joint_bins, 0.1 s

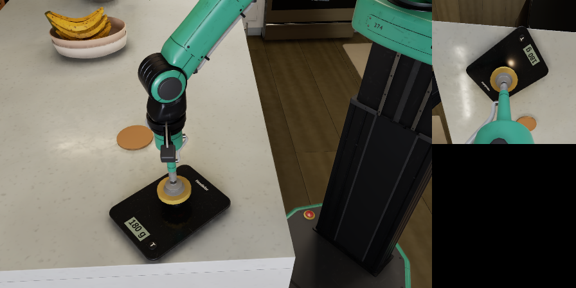R joints 16 68 9 56 0 46 105, 603 -152 61, 1 0 -100, 86 -51 1, 40. Torso joints 941. Camera 902 321 685, -49 -56 -67, -74 67 -1

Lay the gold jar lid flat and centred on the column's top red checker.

128 124 128 131 128 129 128 255 128
